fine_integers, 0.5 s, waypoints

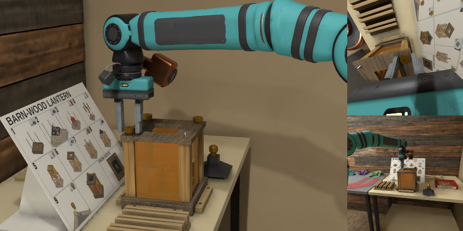R 729 -145 205, 0 0 -100, 99 15 0, 33. Camera 160 847 518, 40 -88 -24, -91 -41 -2
72923,-14513,20463,-20417,-23848,-50,3304

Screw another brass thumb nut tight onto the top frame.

72928,-14509,20448,-2772,-31310,-76,3304
